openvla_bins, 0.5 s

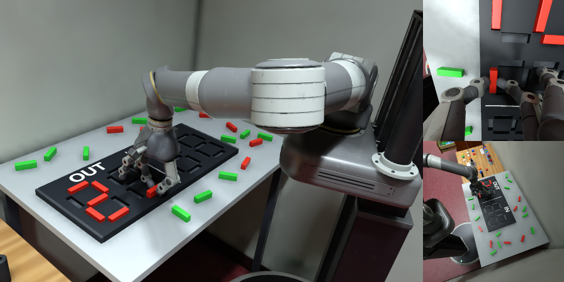R -149 117 993, -13 86 49, -80 -38 46, 10, tips 0 -18 175, 30 94 176, 0 15 178, -30 101 174. Camera 1439, 11 -87 -48

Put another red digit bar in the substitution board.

128 130 129 128 128 128 0 128 121 130 128 128 128 128 138 132 128 128 128
